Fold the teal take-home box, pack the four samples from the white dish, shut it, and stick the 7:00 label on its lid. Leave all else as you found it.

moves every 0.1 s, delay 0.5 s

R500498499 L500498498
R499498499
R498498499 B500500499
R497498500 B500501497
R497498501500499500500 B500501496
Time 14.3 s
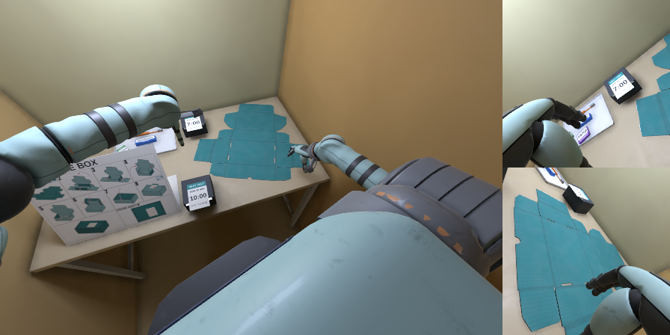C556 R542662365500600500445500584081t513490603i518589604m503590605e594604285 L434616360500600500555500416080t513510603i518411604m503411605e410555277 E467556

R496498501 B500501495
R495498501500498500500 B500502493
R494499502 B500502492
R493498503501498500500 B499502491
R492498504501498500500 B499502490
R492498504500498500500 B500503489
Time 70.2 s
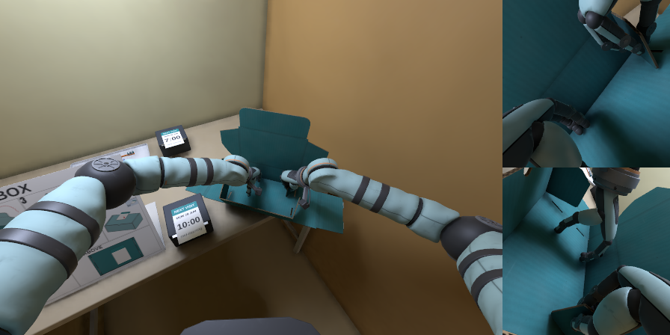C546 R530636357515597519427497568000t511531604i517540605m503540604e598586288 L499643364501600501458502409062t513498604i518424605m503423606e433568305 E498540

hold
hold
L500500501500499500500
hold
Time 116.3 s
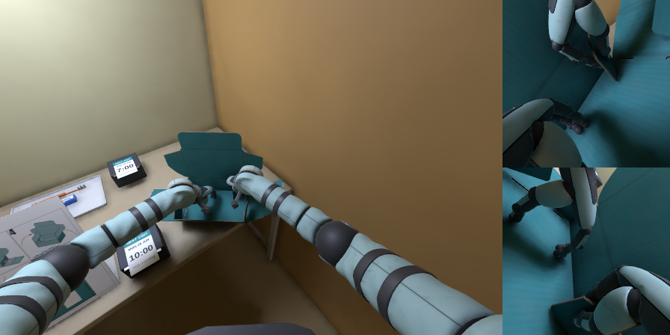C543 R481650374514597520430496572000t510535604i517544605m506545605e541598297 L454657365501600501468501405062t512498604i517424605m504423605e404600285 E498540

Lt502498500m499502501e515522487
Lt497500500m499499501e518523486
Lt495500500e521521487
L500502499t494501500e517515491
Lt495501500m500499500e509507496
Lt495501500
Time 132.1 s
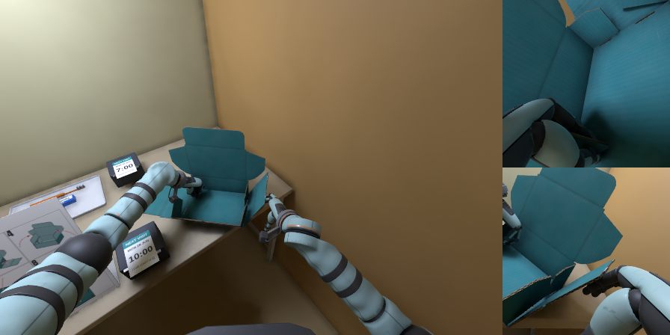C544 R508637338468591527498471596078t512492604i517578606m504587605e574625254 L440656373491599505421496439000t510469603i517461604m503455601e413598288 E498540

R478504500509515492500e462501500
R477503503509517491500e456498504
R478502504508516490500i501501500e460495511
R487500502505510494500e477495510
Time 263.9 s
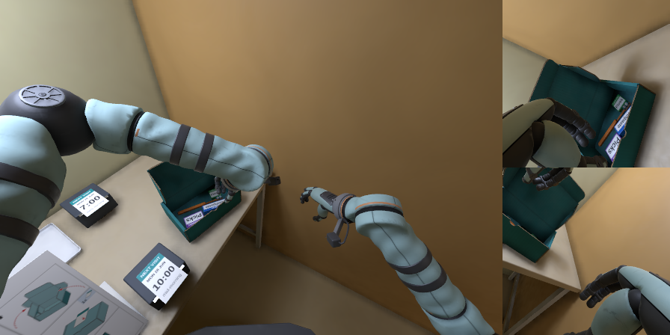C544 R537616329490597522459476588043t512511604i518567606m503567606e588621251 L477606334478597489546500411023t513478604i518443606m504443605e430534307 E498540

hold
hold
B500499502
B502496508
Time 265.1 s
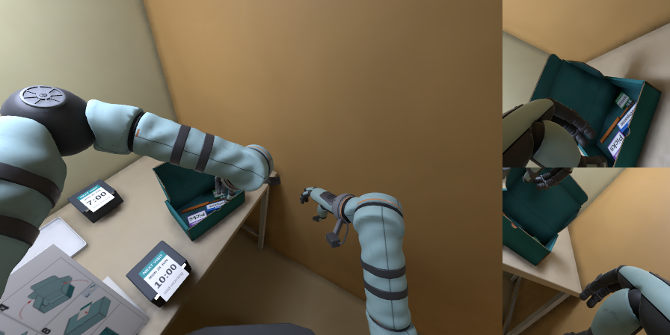C543 R538616329490597522459476588043t512511604i518567606m503567606e567628250 L478607334479597489546500411023t513478604i518443606m504443605e431534307 E498540

B517461576
R500499499 B518460578
B518460577
B517460575
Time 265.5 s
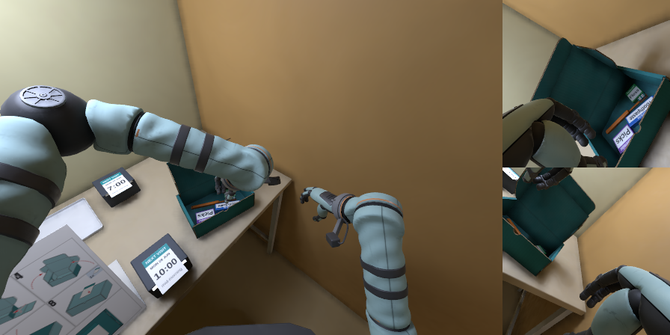C543 R537616329490597522459476588043t512511604i518567606m503567606e566628252 L477606334478597489546500411023t513478604i518443606m504443605e429534307 E498540

B517462572
B516464568
B514467563
B512471556
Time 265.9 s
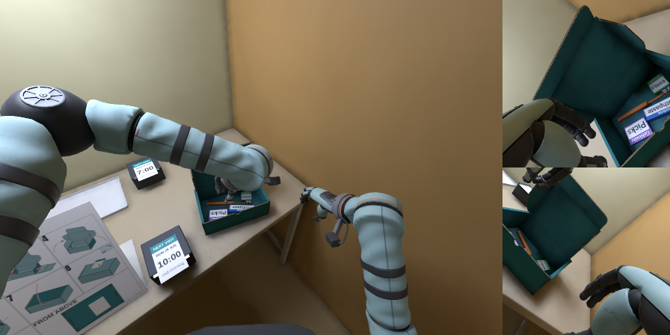C543 R537616329490597522459476588043t512511604i518567606m503567606e566628251 L477606334478597489546500411023t513478604i518443606m504443605e429534306 E498540

B510475548
B508480538
B506485528
B504490518
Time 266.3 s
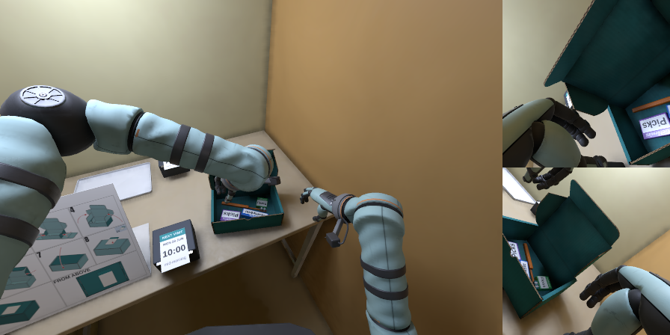C544 R537616329490597522459476588043t512511604i518567606m503567606e565628250 L477607334478597489546500411023t513478604i518443606m504443605e429534306 E498540

hold
hold
hold
hold
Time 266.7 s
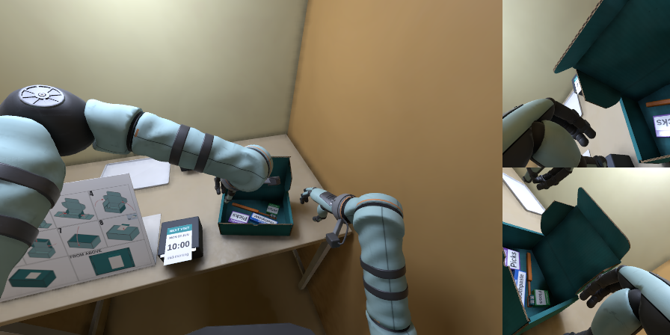C544 R537616329490597522459476588043t512511604i518567606m503567606e564628249 L477607334478597489546500411023t513478604i518443606m504443605e429534306 E498540

hold
hold
R500501500e510500502 L500501499e504494499
R499507499e532502504 L500508499e514484497
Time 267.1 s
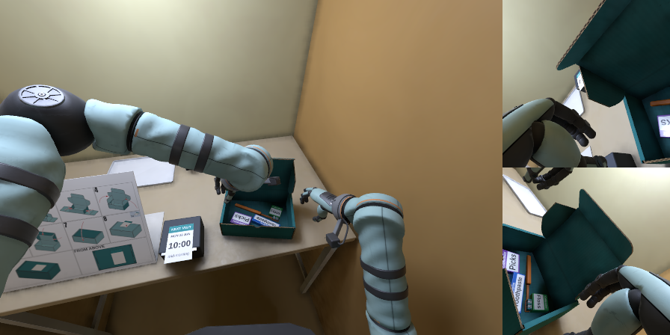C544 R537616329490597522459476588043t512511604i518567606m503567606e564628248 L477607334478597489546500411023t513478604i518443606m504443605e429534307 E498540

R500515498e548505507 L500515499e521482496
R501519499e550505510 L500517499e521487495
R500515500e546499512 L500514499e520489494
R499506499e542489512 L499506499e520485491
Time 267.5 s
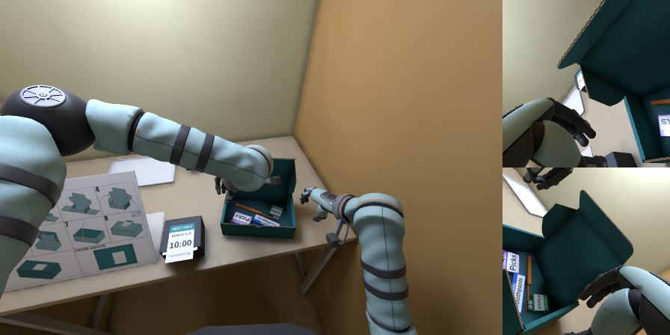C544 R537616329490597522459476588043t512511604i518567606m503567606e566628248 L477607334478597489546500411023t513478604i518443606m504443605e430533307 E498540

Re529486508 L499499499e515486492
hold
R501501499500500501500 L502500499e495505503
hold
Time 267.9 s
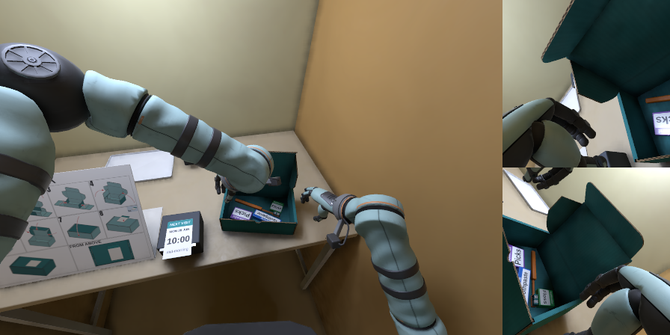C545 R537616326491597522459476588043t512511604i518567606m503567606e587622249 L477607331478597489546500411023t513478604i518443606m504443605e440519302 E498540

hold
R498498499 L499499499
hold
B500504498
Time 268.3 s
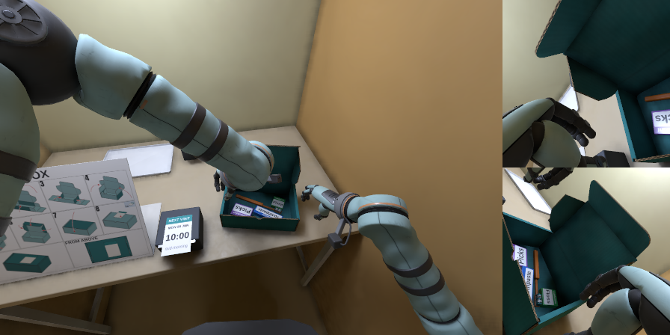C545 R537615325490597522459476588043t512511604i518567606m503567606e592619249 L478605330478597489546500411023t513478604i518443606m504443605e444514299 E498540

B500515492
B500529485
B500535482
B500529485
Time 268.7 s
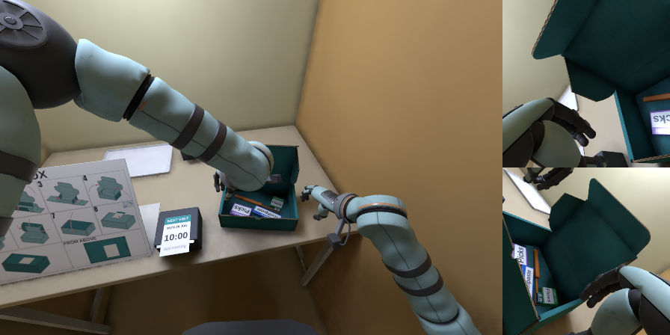C545 R537615325490597522460476588043t512511604i518567606m503567606e591619248 L477606330478597489546500411023t513478604i518443606m504443605e443514299 E498540

B500515492
hold
hold
hold
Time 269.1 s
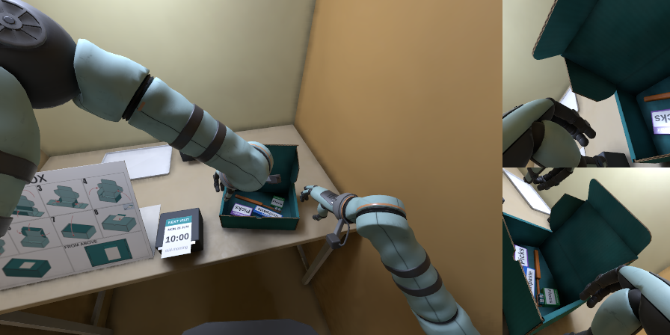C545 R535616325489597522460476588043t512511604i518567606m503567606e586619248 L476605330478597489546500411023t513478604i518443606m504443605e437514299 E498540

hold
hold
hold
hold
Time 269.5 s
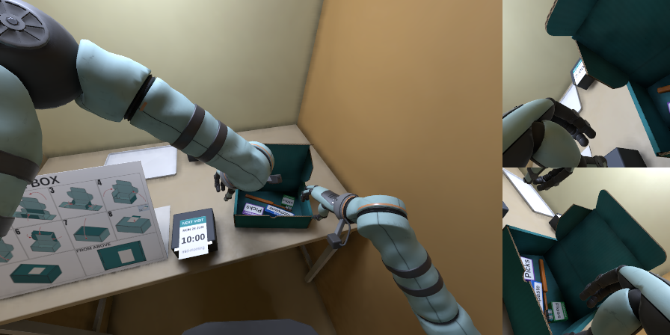C545 R538615325490597522460476588043t512511604i518567606m503567606e594618248 L479606330479597489546500411023t513478604i518443606m504443605e445515299 E498540

hold
hold
R515508510501510503500t500499501i500502500m500502500 L517479504502506497500t500502500i500498500m500498500
R527518521501521505500t500493501i500507500m500507500 L532459508503512494500t500508500i500493500m500492500
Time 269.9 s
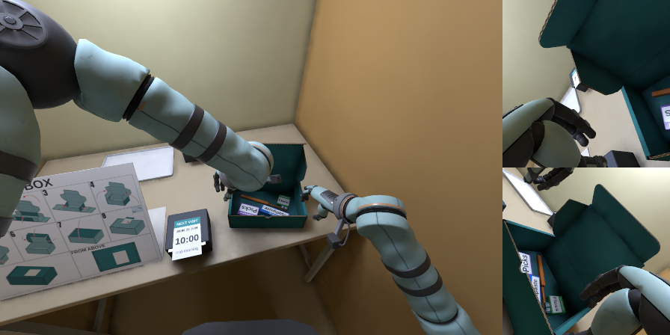C545 R536615325490597522459476588043t512511604i518567606m503567606e591619249 L477606330478597489546500411023t513478604i518443606m504443605e442514299 E498540

R530520527499523506500t500492500i500508500m500508500 L537452509503515493500t500513500i500487500m500487500
R526518533496521507500 L538452509503515493500t500516500i500484500m500484500
R515512543490512507500 L538453511504514493500t500512500
R503505551484503508500 L538456513503514493500
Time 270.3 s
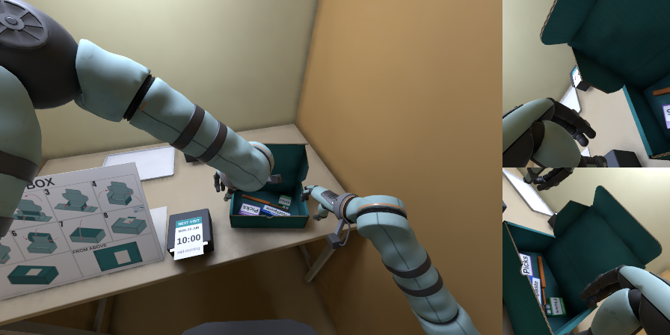C545 R537616325489597522462475589043t512511604i518567606m503567606e590619247 L478605330479597489545500411023t513478604i518443606m504443605e442513298 E498540

R494499554481496508500 L539464521503513493500
R488495552480491508500 L539476530503511494500
R486495545481488509500 L537490537502508496500
R485496536484486509500 L534500542502505497500
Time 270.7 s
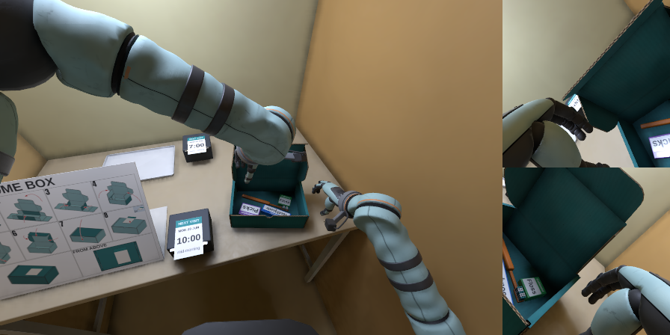C545 R550625339486597521493478597059t512504605i518575606m503575606e586621252 L496584336487599498524501403051t512492605i518428606m503428606e443507295 E498540

R484500520489482509500 L533505544502504497500
R484504504493479509500 L532508542502504497500
R486509495495477508500 L523518530502503498500
R489513491496477508500 L513528517502502499500
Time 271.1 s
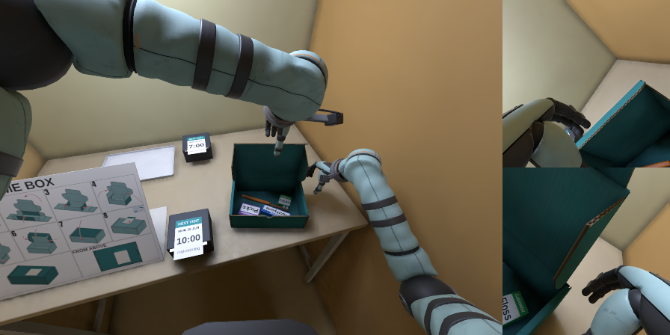C545 R546625361474596490485506599060t512503605i518575606m503575606e581607280 L514571346496600503507503400059t512497604i518425606m503425605e450512297 E498540

R494516488497480507500 L505528505
R498516488498485505500 L500525496500500499500
R499509492499492502500 L498521487498500499500
L498518481497500500500
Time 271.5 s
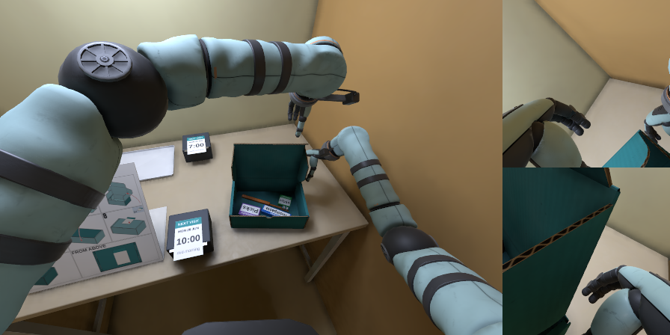C545 R539628367468587463452519586060t512503604i518575606m503575606e574598292 L529575366499600503500503400060t512497604i518425606m503424605e467529298 E498540

L498517478497500500500
L498515476497500500500
L499513475e494496502
L499511475499500500500e495492500
